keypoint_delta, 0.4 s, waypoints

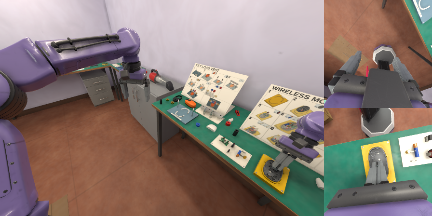R 490 467 222, -33 90 -27, -63 0 78, 5. L -116 254 430, 0 100 0, 97 0 -22, 94. Base. Camera 1336, 0 60 80, 100 0 0

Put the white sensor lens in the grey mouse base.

R500510500503499497498499503 L500500500 B500500500
